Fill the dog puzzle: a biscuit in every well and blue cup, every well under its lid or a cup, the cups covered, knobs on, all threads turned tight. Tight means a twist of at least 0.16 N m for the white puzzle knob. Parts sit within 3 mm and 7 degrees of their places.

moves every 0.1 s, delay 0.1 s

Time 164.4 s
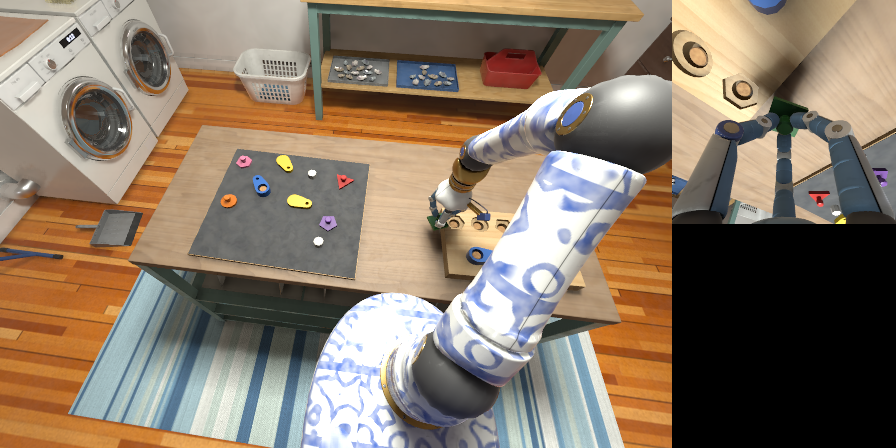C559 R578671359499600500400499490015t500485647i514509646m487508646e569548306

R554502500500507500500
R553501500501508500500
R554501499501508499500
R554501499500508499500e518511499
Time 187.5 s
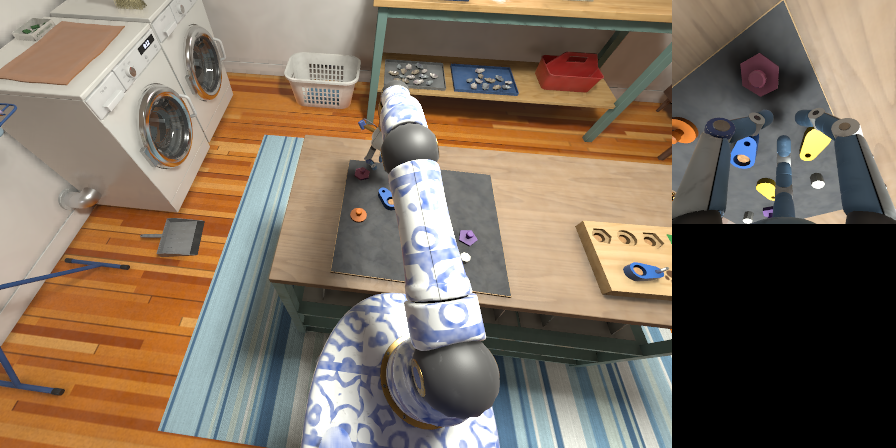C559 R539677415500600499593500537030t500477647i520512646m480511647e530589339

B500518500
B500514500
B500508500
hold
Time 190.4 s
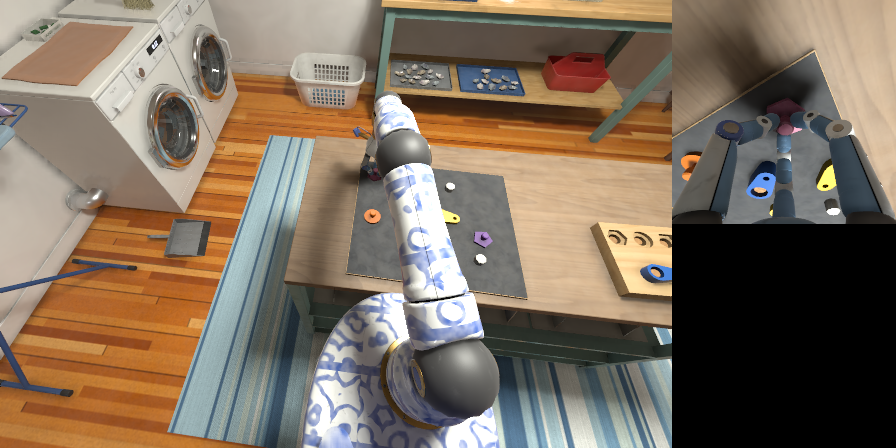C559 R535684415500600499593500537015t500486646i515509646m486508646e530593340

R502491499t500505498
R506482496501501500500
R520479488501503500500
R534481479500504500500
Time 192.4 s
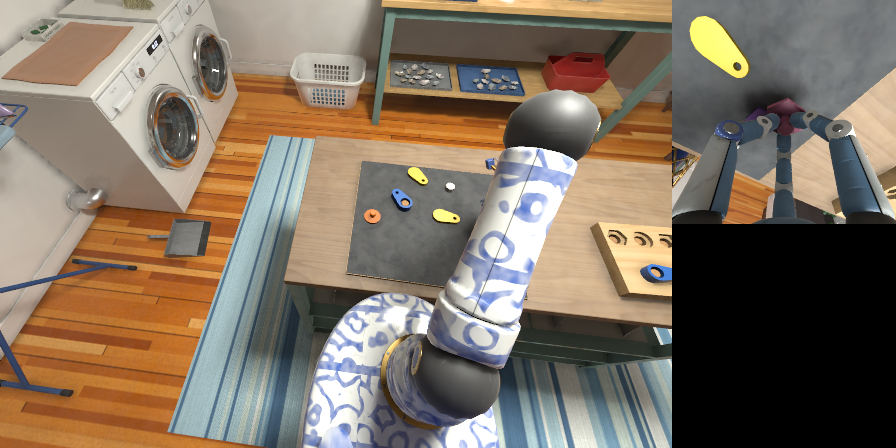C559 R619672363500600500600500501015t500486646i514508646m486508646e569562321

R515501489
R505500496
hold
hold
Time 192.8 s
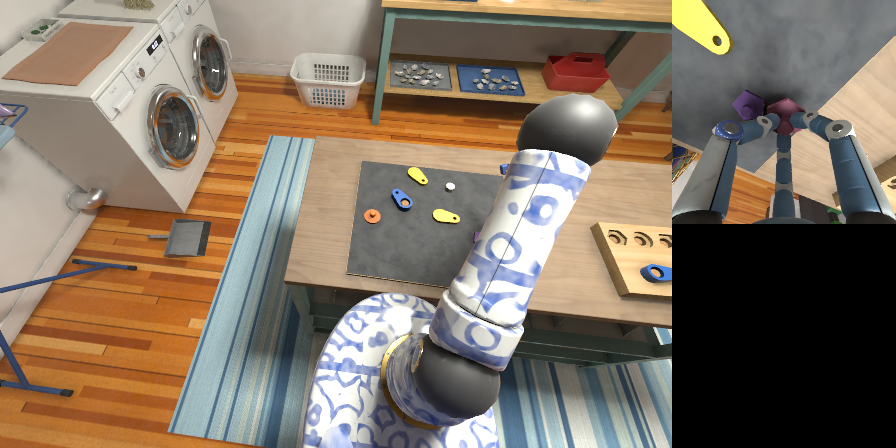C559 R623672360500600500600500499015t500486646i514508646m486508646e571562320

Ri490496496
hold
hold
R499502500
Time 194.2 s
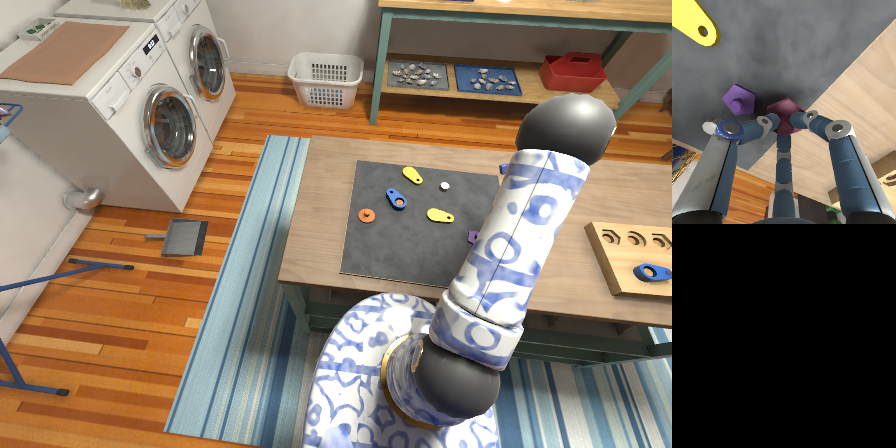C559 R623672360500600500600500499015t500486646i514508646m486508646e573562320

B500457500
B500452500
B500448501
B500446501
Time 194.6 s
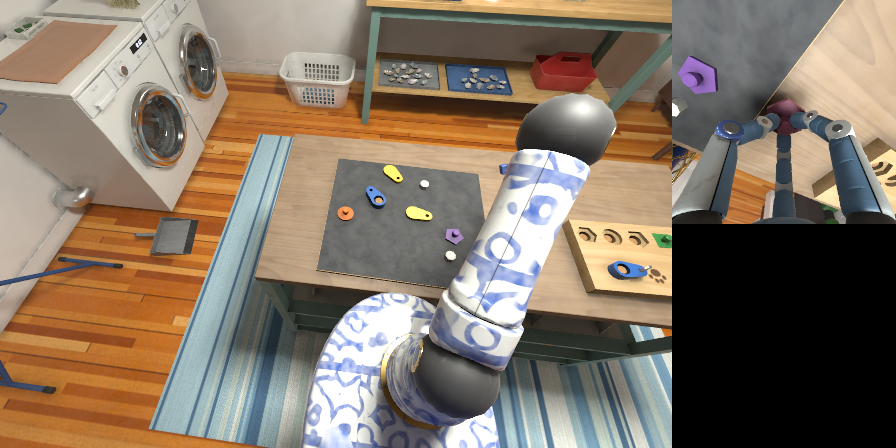C559 R623672360500600500600500499015t500486646i514508646m486508646e571562320

B500444501
B500443501
B500445500
B500446500
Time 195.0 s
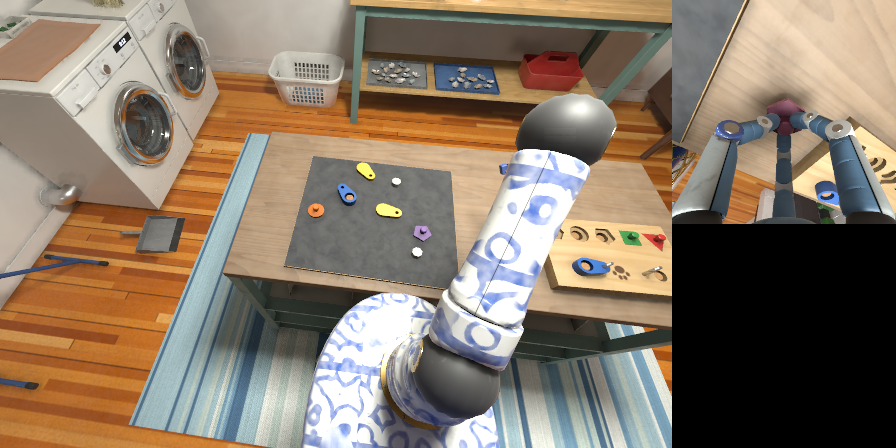C559 R623672360500600500600500499015t500486646i514508646m486508646e570562320

B500449501
B500453501
B500458500
B500464500
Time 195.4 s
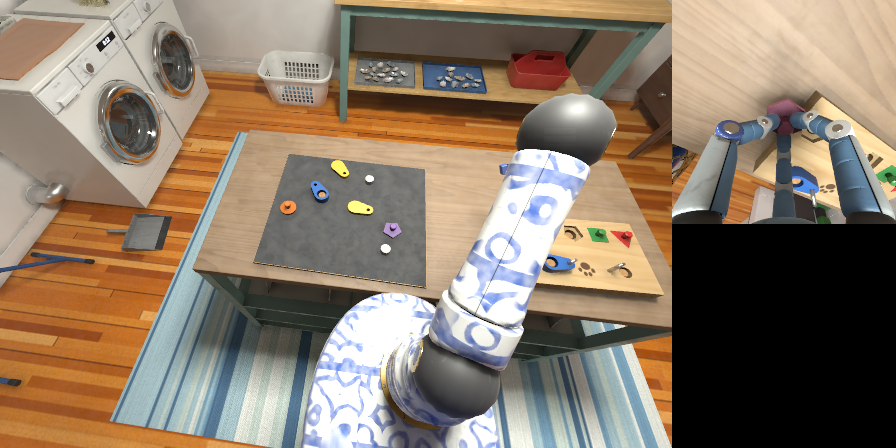C559 R623672360500600500600500499015t500486646i514508646m486508646e571562320

B500472501
B500479501
B500487500
B500494500
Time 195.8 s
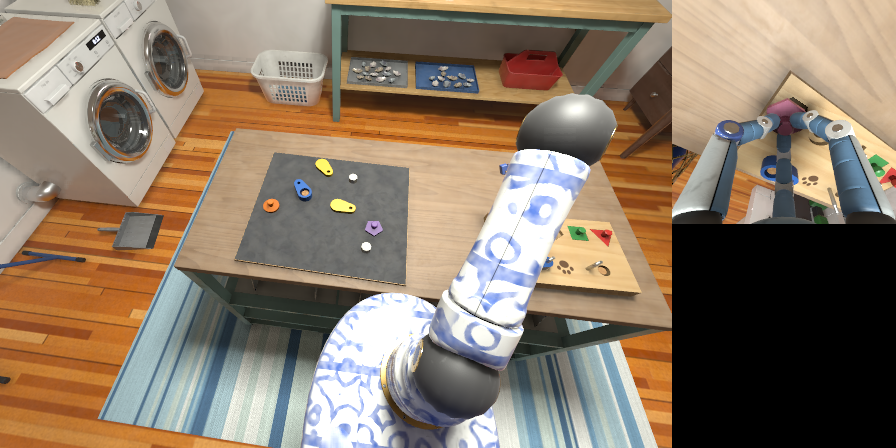C559 R623672360500600500600500499015t500486646i514508646m486508646e571562320

hold
hold
hold
R501505499500499500500
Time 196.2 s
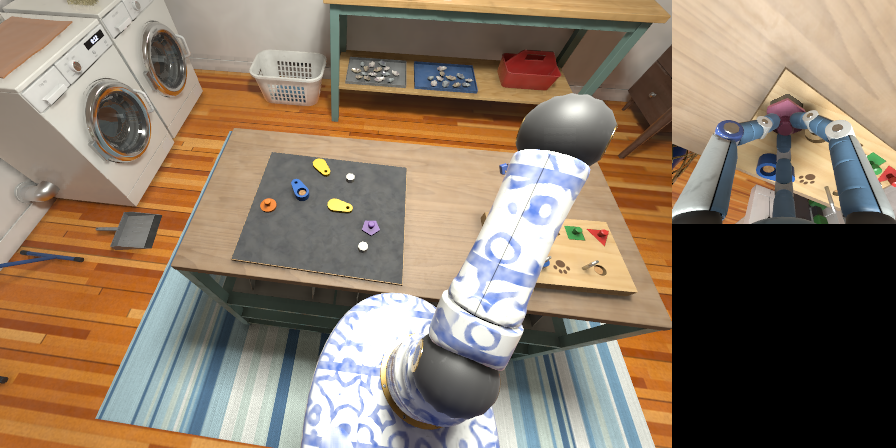C559 R623672360500600500600500499015t500486646i514508646m486508646e571562320

R502509498500498500500
R502511499
R501510499
R500510500
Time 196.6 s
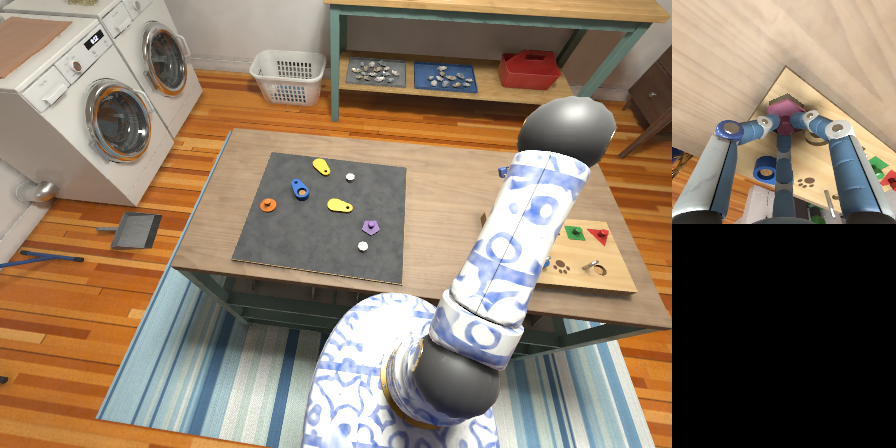C559 R624675360500600500600500501015t500486646i514508646m486508646e572564321

R500509500
R500508500i490495495m510496495
R500507500
R500507500
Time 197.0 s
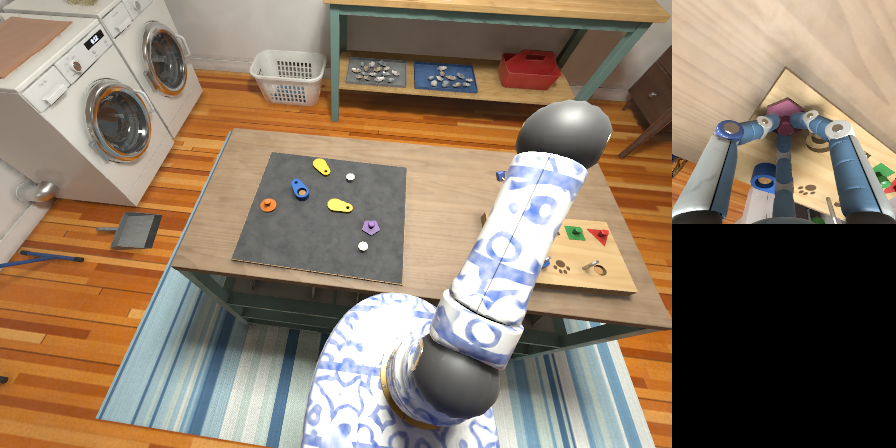C559 R624679360500600500600500501015t500486646i514508646m486508646e573566322

R500506500
R500504500
hold
hold
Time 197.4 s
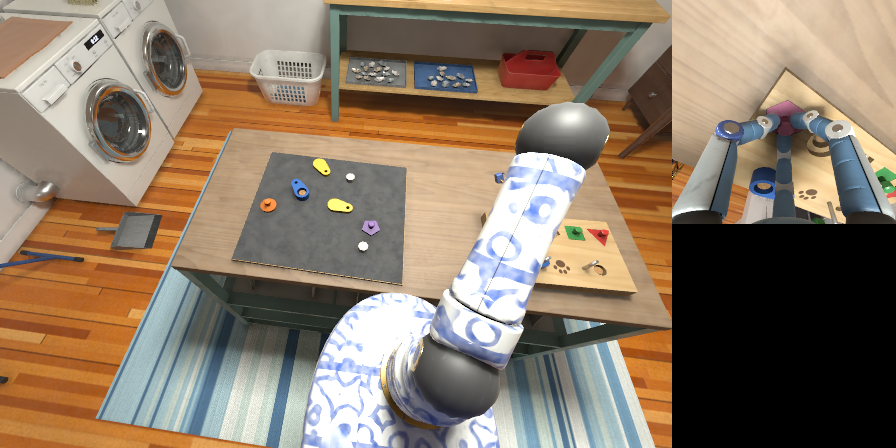C559 R624680360500600500600500501017t500486647i515509647m485508647e573567322

Rt500503499i495497498m505498498
Rt500501500i500500501m501500500
Rt500499500i501500500m499500500
Rt500498500i501501500m499501500
Rt500498499i502501499m498501499
Rt500497500i502502500m498501500
Rt500496500i503502500m497502500
Rt500496500i502501500
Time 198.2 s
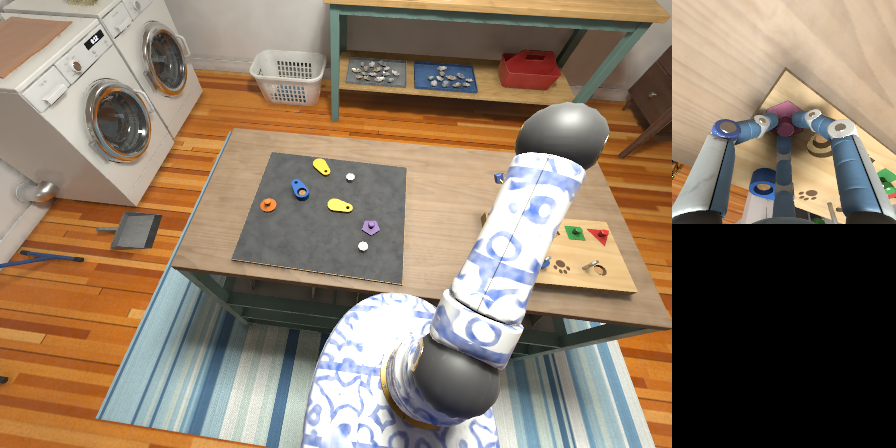C559 R624680360500600500600500501021t500483646i517510646m484509646e573567322

Rt500497500
Rt500498500
R500498500
R500494500
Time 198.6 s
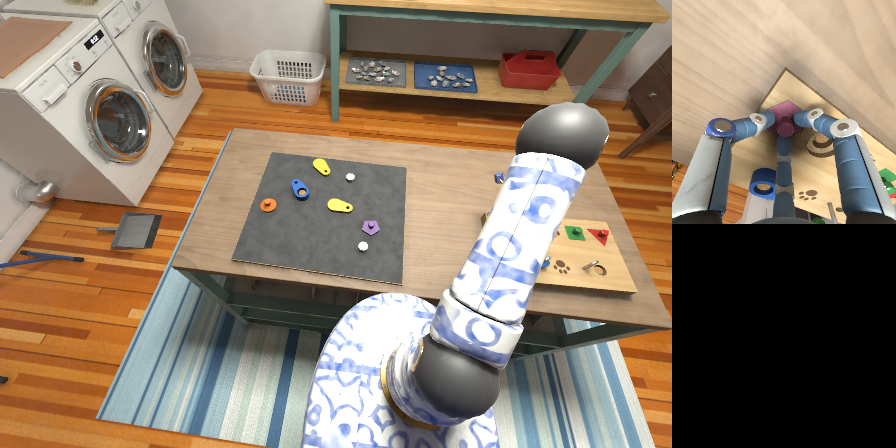C559 R624680360500600500600500501027t500479646i519511646m481511646e573566322

R500488499
R500484500
R500486500
R500494500
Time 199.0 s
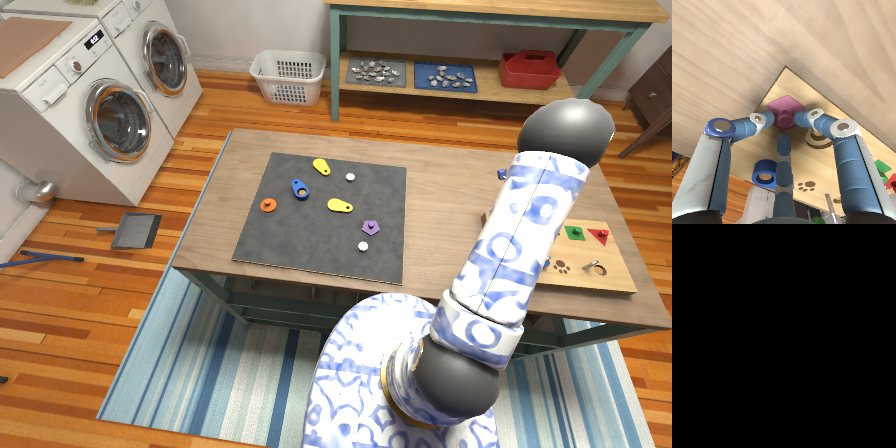C559 R624674360500600500600500501027t500478646i519511646m481511646e572563320

hold
hold
R492496502t500496500i503502500m497502500
R482492504t500491500i508504500m492505500
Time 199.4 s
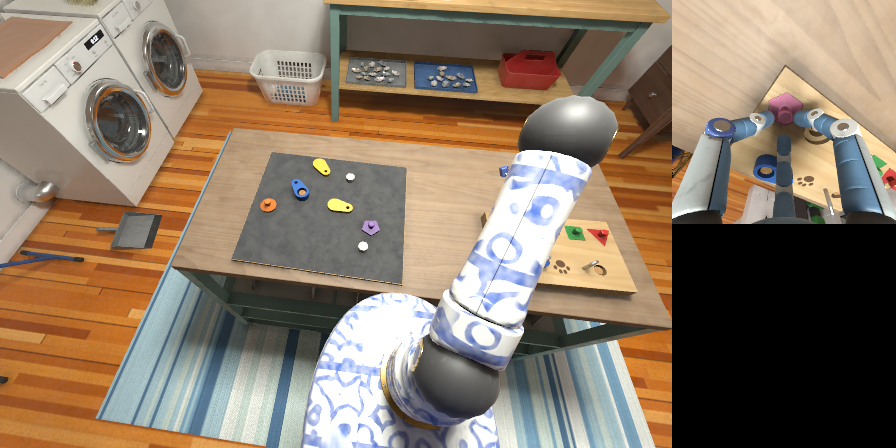C559 R624673360500600500600500501027t500478646i519511646m481511646e572563320

R468494507t500486500i512507500m488507500
R456498510t500488500i511506500m489506500
R449501511
R446503511
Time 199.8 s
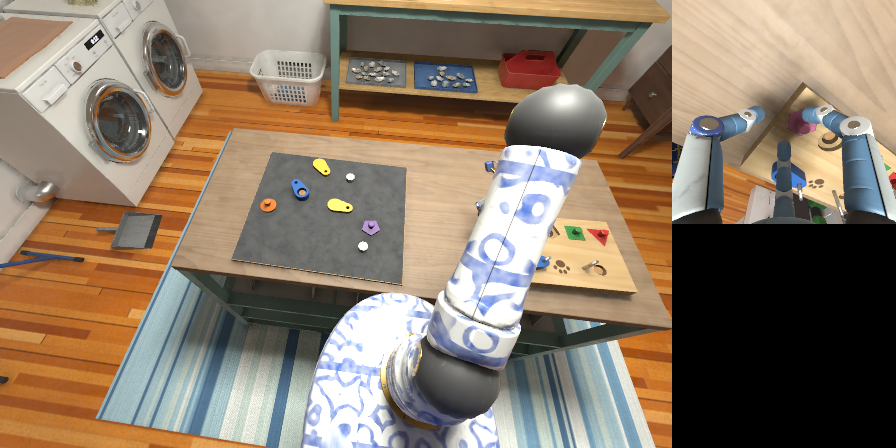C559 R611671363500600500600500501052t500465646i529517646m471517646e563558319

R446504512
R446504512
R446504512
R446504512
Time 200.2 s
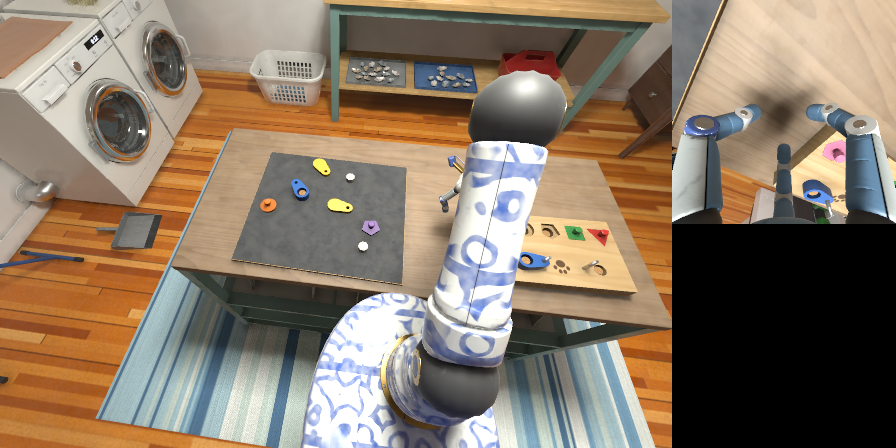C559 R585672368501600500600499501059t500462646i532519646m468519646e547555320

R446504512
R446504512500499501500
R446505512
R446505512
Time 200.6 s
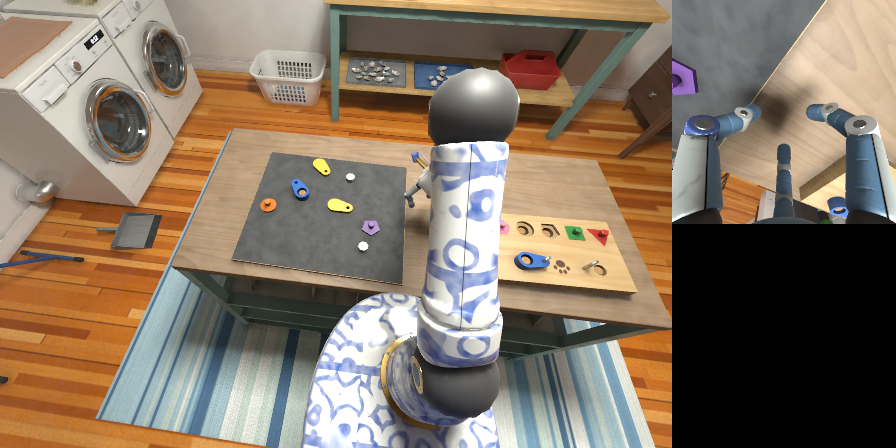C559 R561673374500600500600500501059t500462646i532519646m468519646e535555320

R446505512
R446505512
R446505512
R446504512
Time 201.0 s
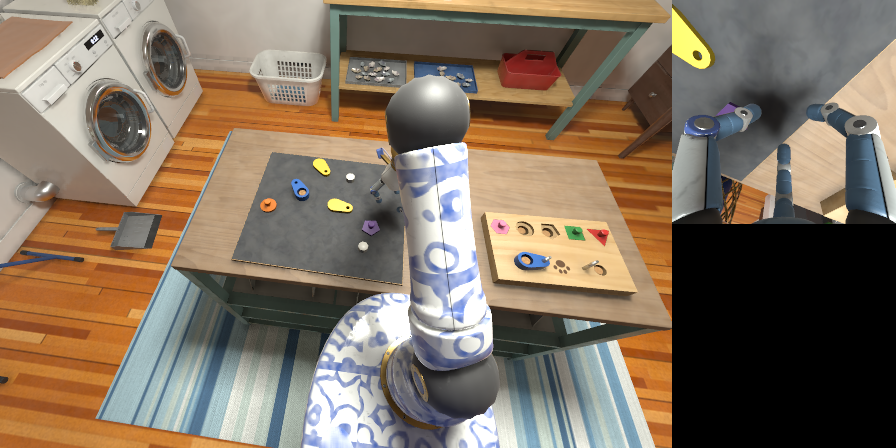C559 R538675379501600500600499501059t500462646i532519646m468519646e523559320

R446505512
R446505512500500501500
R446505512
R447505512
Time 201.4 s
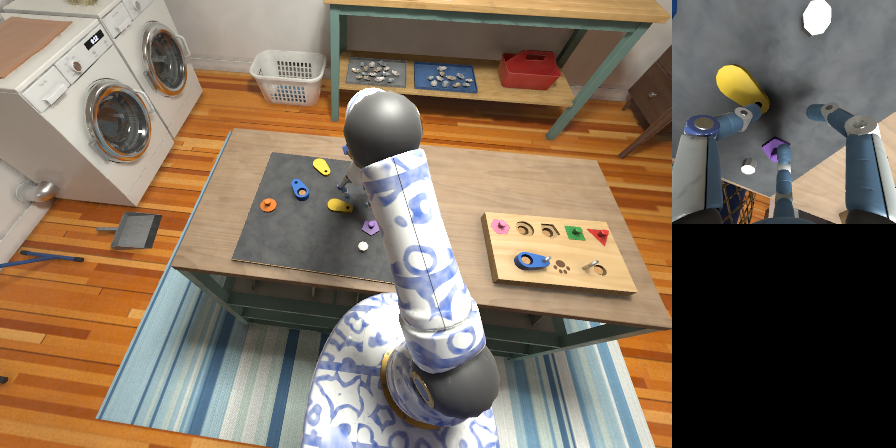C559 R514677384500600499600500501059t500462646i532519646m468519646e511565321

R447505512
R447505512
R447505512
R449504512
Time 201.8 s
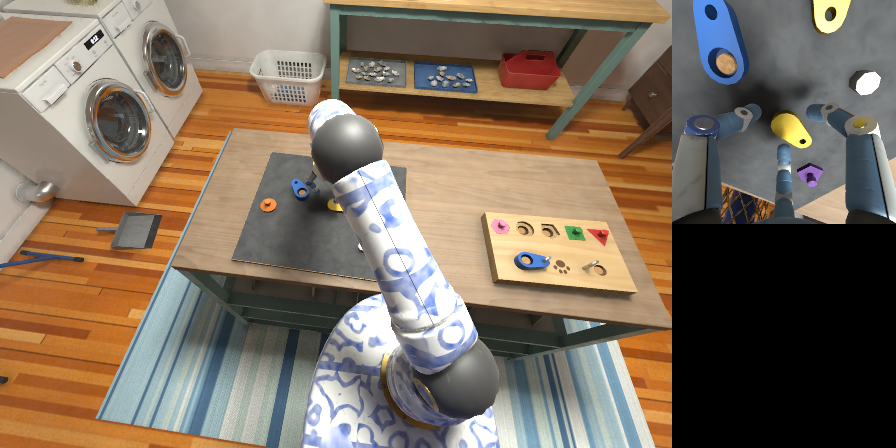C559 R494678389500600499600500501059t500462646i532519646m468519646e503572321

R457504510
R468504508
R483502505
hold
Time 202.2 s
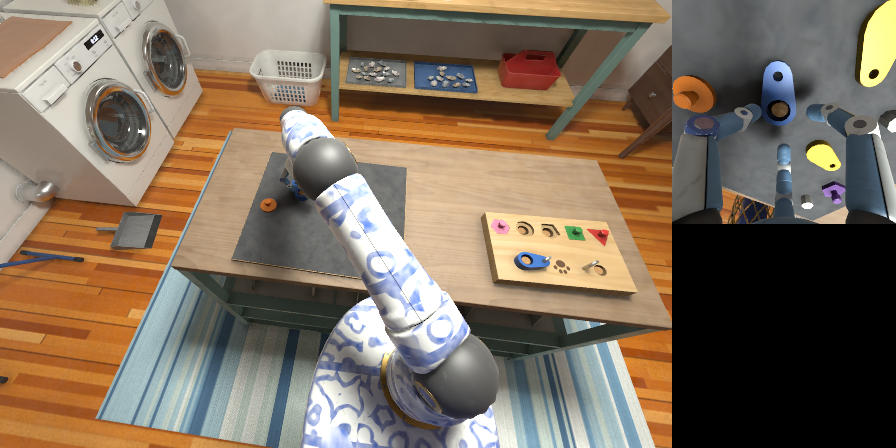C559 R474680394501600500600499501059t500462646i532519646m468519646e496584323

R500501500
hold
hold
hold
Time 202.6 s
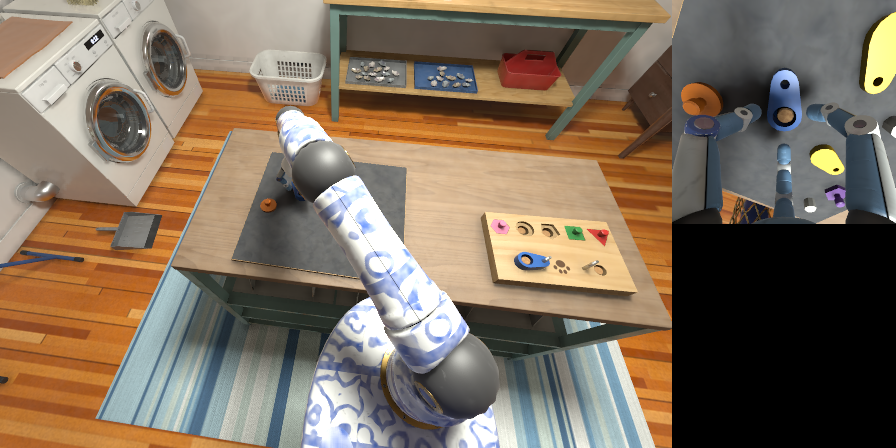C559 R474680394500600500600500501059t500462646i532519646m468519646e496584323

hold
R501500500
hold
R501501500
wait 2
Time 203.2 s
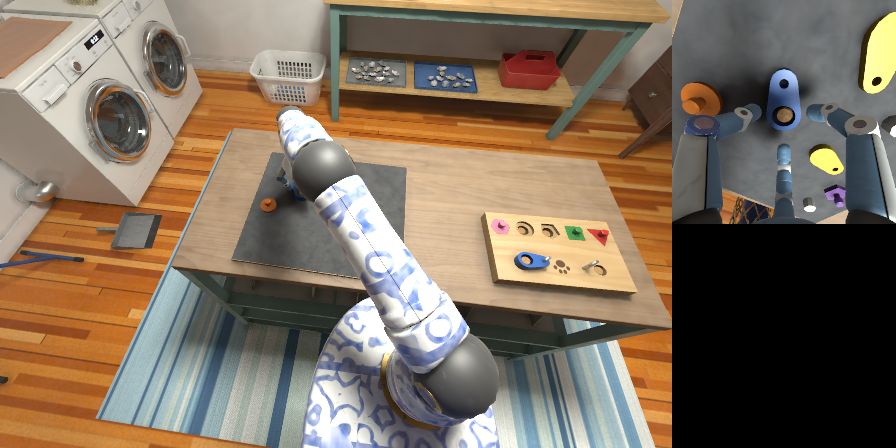C559 R474679394500600500600500501059t500462646i532519646m468519646e496583323

R500502500
R500504500500501500500
R500508500
R500511500
R500512500
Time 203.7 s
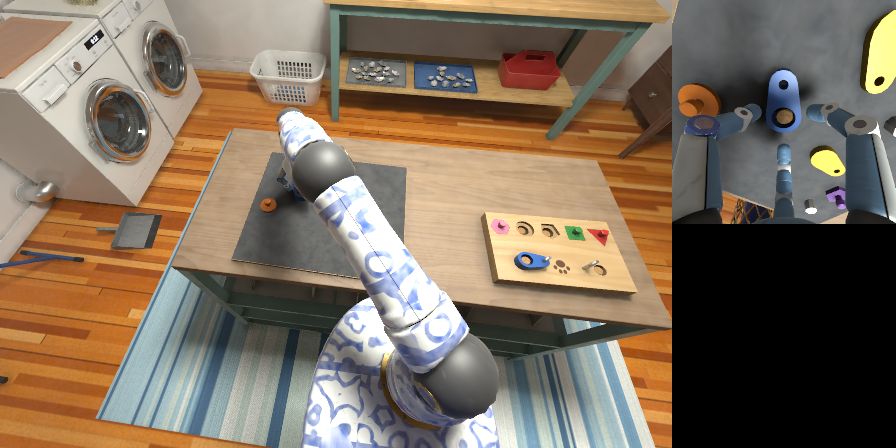C559 R474682394500600500600500500059t500462646i532519646m468519646e496585324

R500513500
R501511500
R501508500
hold
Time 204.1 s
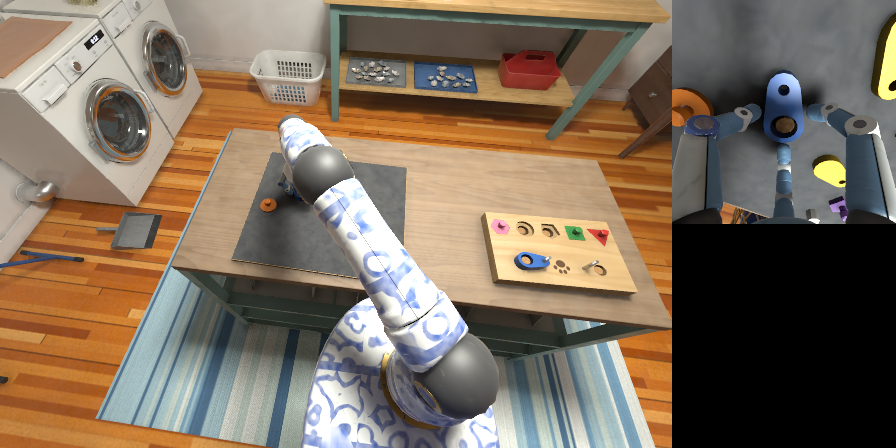C559 R474686394500600500600500500059t500462646i532519646m468519646e496587324

R500502500
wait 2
Rt500504500i496498500m504498500
hold
Rt500504500m504498500
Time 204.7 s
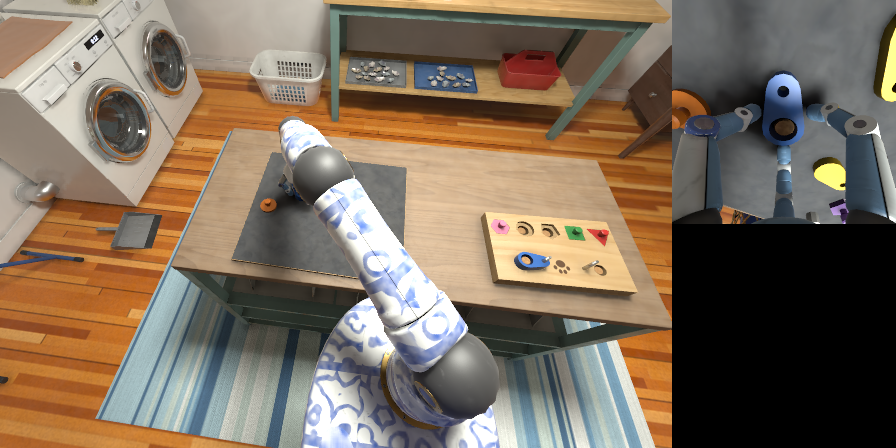C559 R474687394500600500600500500055t500464646i531518646m469518646e496588324

Rt500504500i497498500m504498500
Rt500504500i497498500m504498500
Rt500499500i500500501m504498500
Rt500499500i501500500m504498500
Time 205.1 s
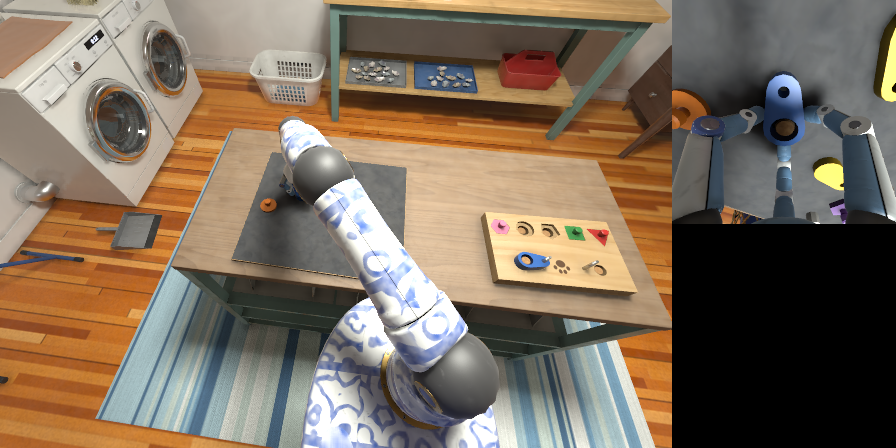C559 R474687394500600500600500500047t500468647i528516646m474515646e496588324

Rt500505499i495497499m504497499
Rt500515495i482490493m516491493
Rt500524491i472484486m526485486
R500495500t500525489i470482483m528484483
R501485500t500524490
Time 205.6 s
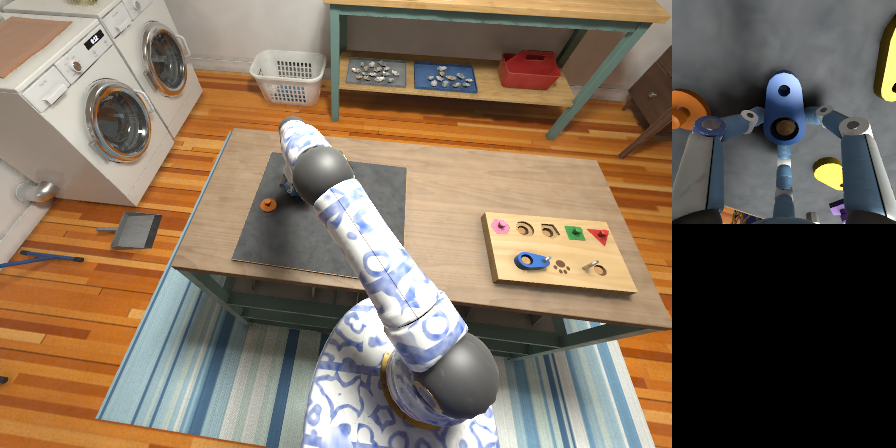C559 R474687394500600500600500500043t500470646i527516646m477513646e496588324

R509475497500499500500i470481483
R522469493499497500500
R535471489499496500500
R545479485500494500500
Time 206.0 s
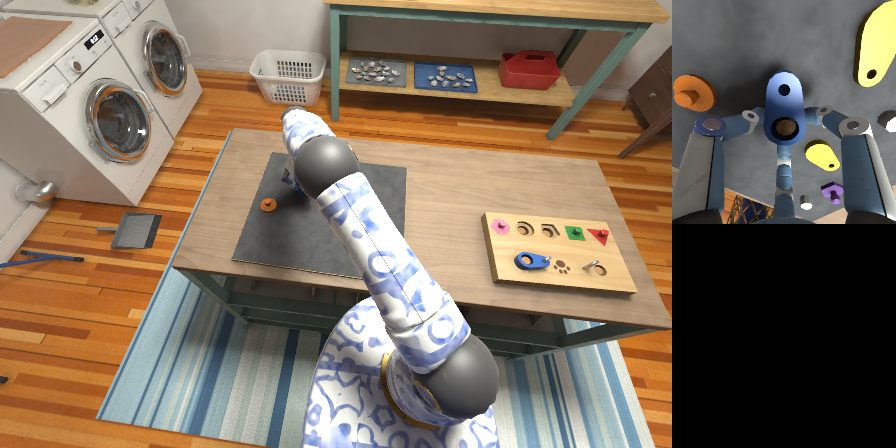C559 R480675392500600500600500503042t500470646i527516646m478513645e500574321

R550486483500493500500
R553490483499493499500e521470489
R553493483499493499500
R553495483500493499500
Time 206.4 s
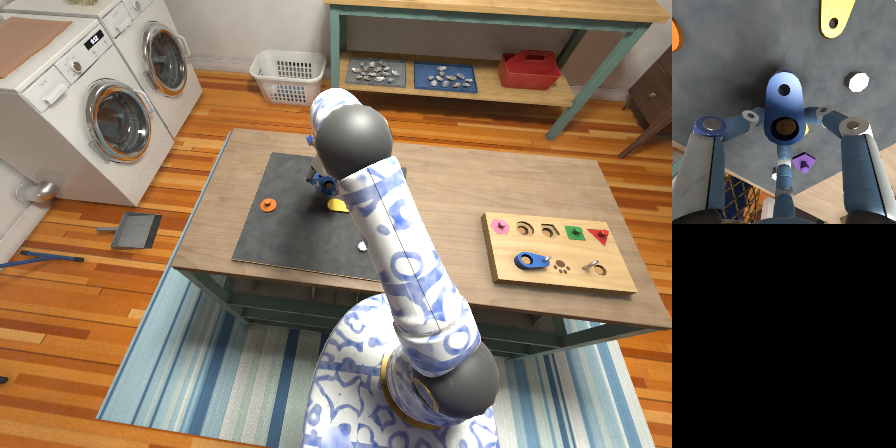C559 R502669385500600500599500513042t500470646i527516646m478513645e510561317

R554496483500493499500
R554497483499494500500m526486485
R553497483499494500500
R553498483499493499500
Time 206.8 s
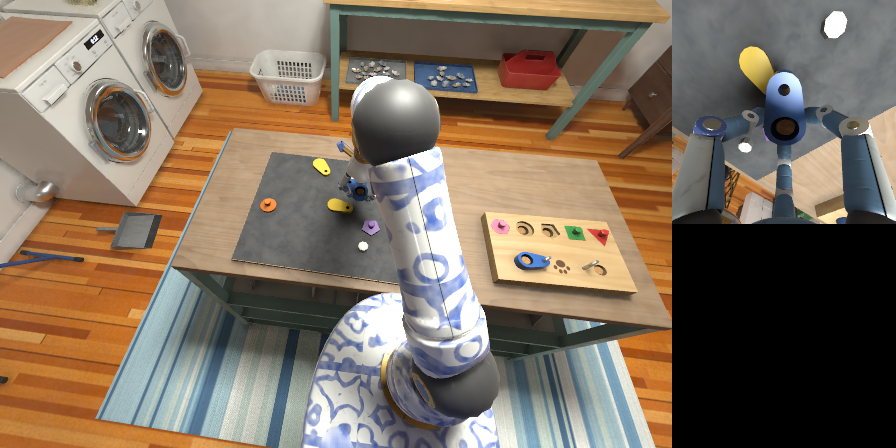C559 R522667378499600500598501522042t500470646i527516646m478513645e519554315

R554498483500493499500
R553498483500493499500
R553498483500493499500
R553499483499493500500
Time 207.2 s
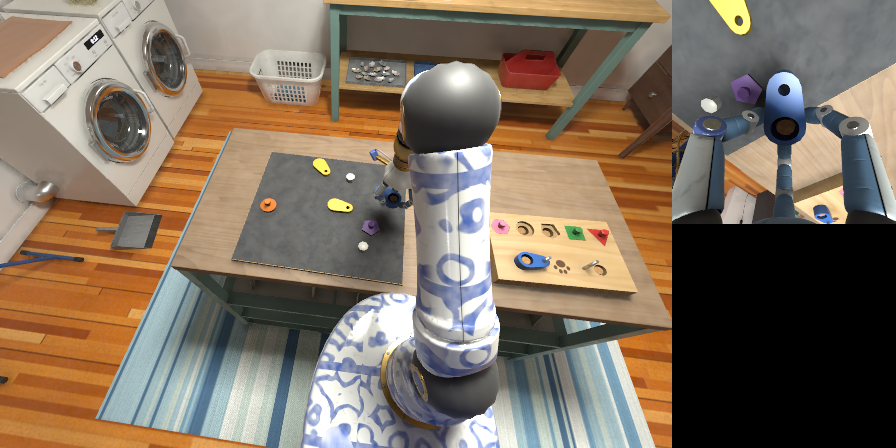C559 R545666371500600500595500532042t500470646i527516646m478513645e531549312

R553499483499494500500
R554500483500494499500
R553500482500493499500
R553499482500493500500
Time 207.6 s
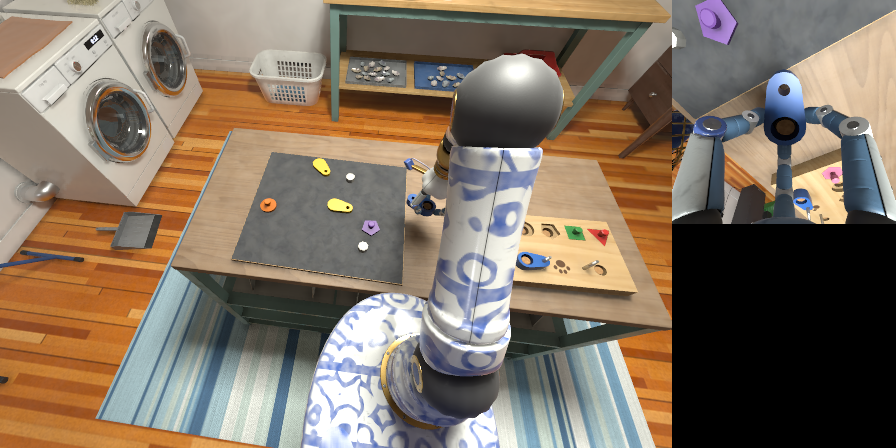C559 R568665363500600500591500542042t500470646i527516646m478513645e543546311

R553499483500493500500
R554500483500493499500
R553500483499493499500
R553500483500494499500
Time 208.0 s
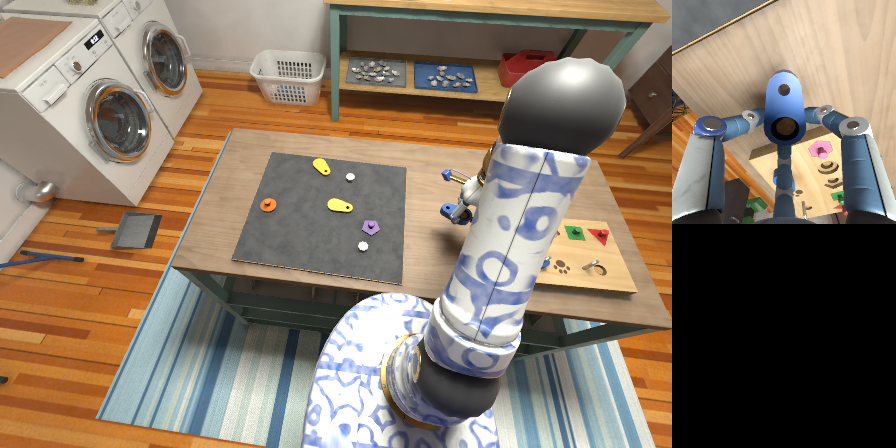C559 R595664355500600500585500552042t500470646i527516646m478513645e558547309

R553500483500494499500
R553500482500493499500
R553500482500493500500
R553500482500493500500
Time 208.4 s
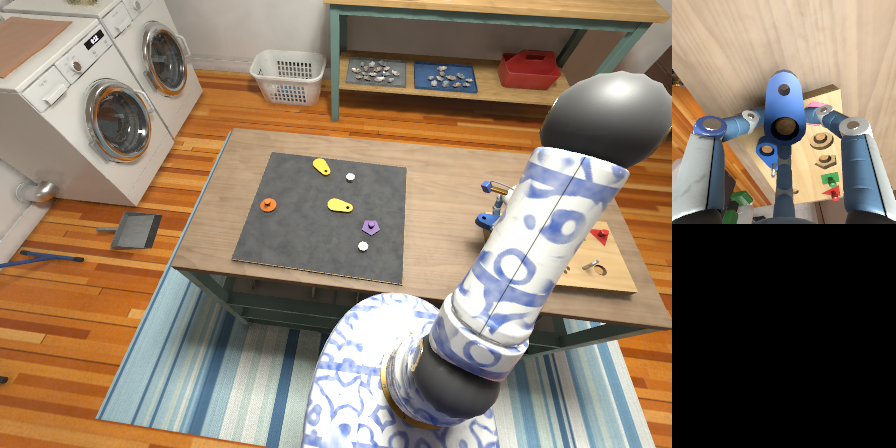C559 R615664348500600500580500560042t500470646i527516646m478513645e568549308

R553500483500493499500
R552501483500493499500
R553501482500494499500
R553501482500494499500
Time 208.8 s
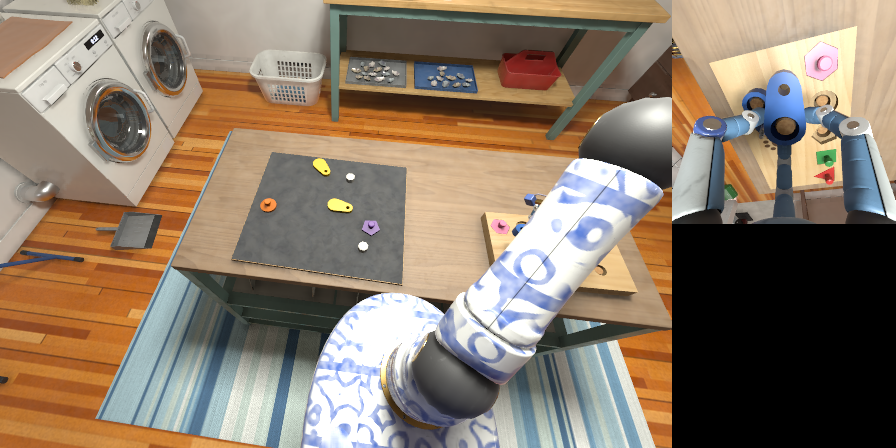C559 R638663340499600499573501568042t500470646i527516646m478513645e581555306

R552501482501493499500i470480483m526487486
R553501482501493499500
R552501483500493499500
R552501483500493499500
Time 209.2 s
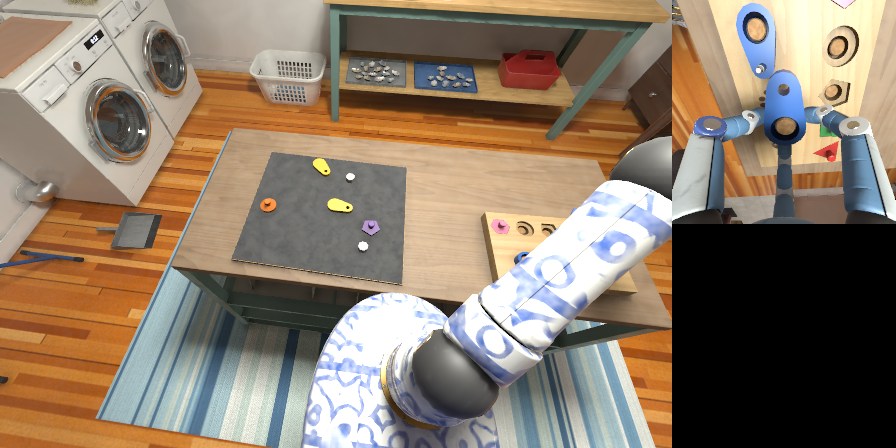C559 R661663333500600500566500575042t500470646i527516646m478514645e596564302

R546503484500494499500
R537505487500496499500
R523505492501497499500
R510503497
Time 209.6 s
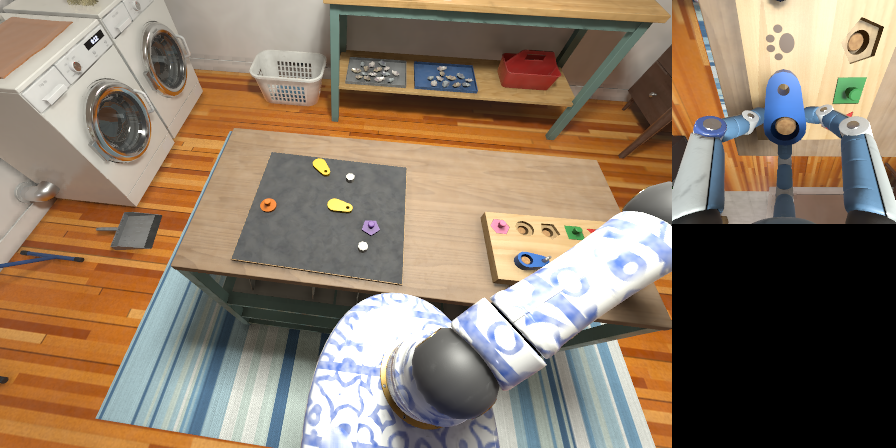C559 R681664326500600499559501581042t500470646i527516646m478514645e608578298

hold
hold
hold
R500504500500502501500
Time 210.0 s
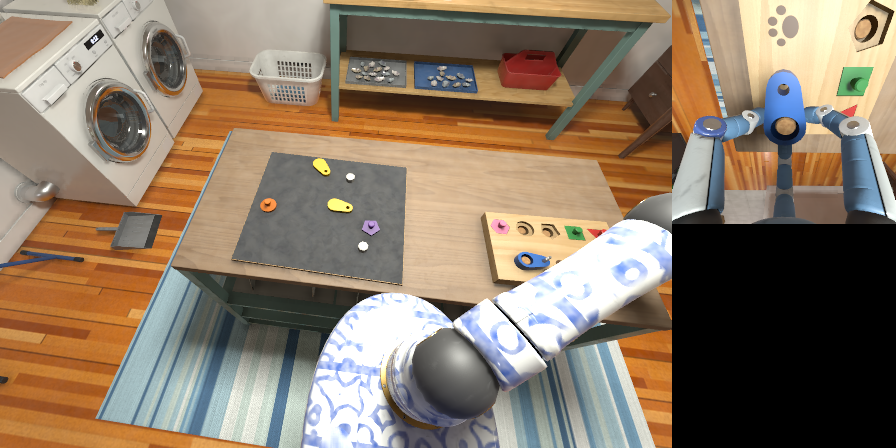C559 R683665325500600500558500582042t500470646i527516646m478514645e610580297

R500507499500504503500
R501509499
R501510500500501501500
R500511500
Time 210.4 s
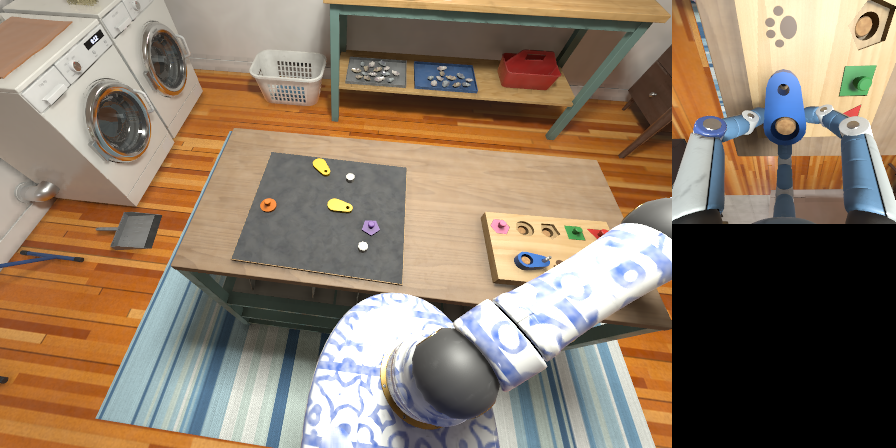C559 R683667325497600500561501579042t500470646i527516646m478514645e612584297

R500511500
R500509499i469481482
R500508500
R500506500
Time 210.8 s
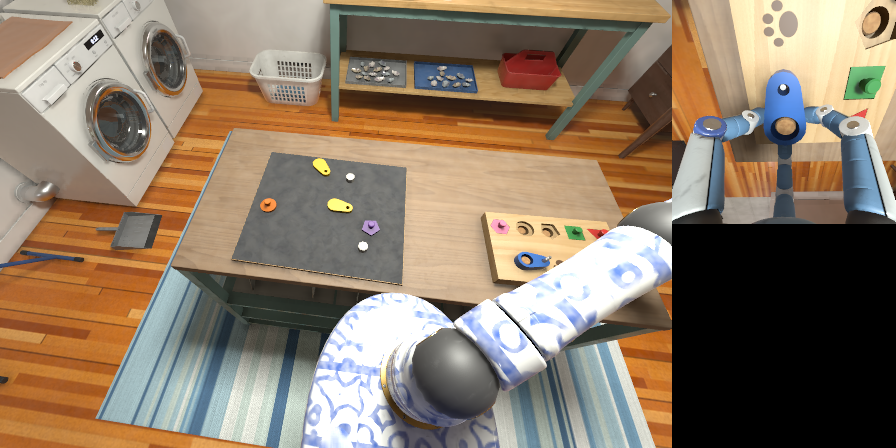C559 R683671325497600500561502579042t500470646i527516646m478514645e612586297

hold
hold
hold
R500506500
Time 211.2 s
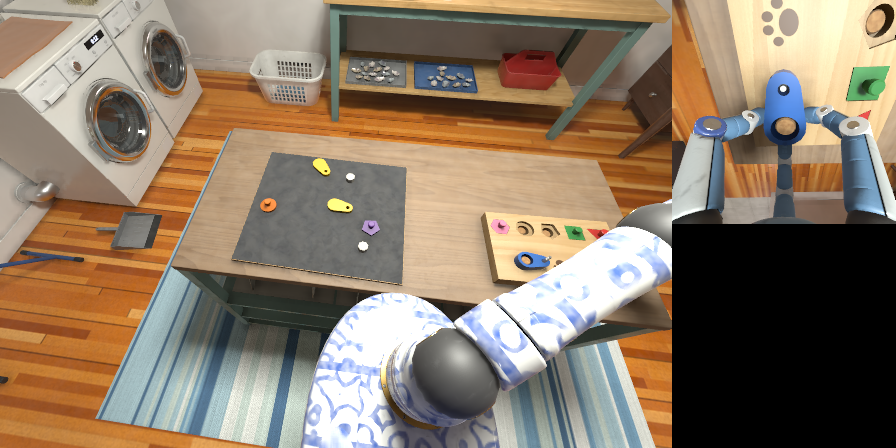C559 R683672325497600500561502579042t500470646i527516646m478514645e612586297

R500513500
R500517500
R500516500
R500513500
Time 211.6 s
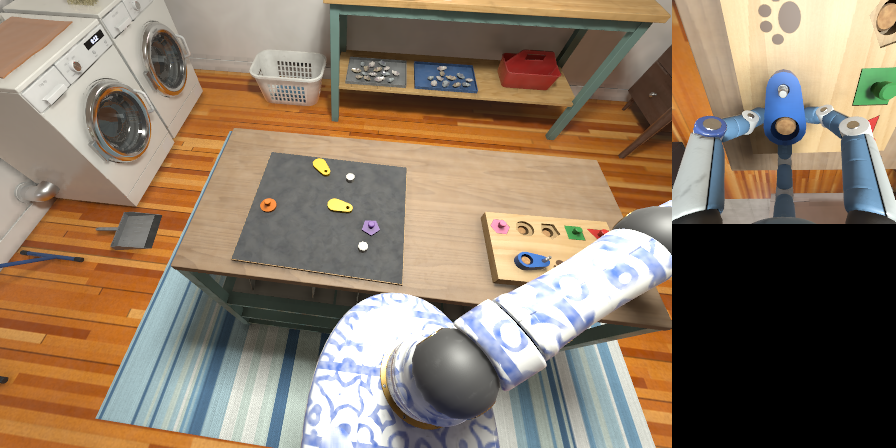C559 R683678325497600500561502579042t500470646i527516646m478514645e613590297

R500508500
R500504500
hold
hold
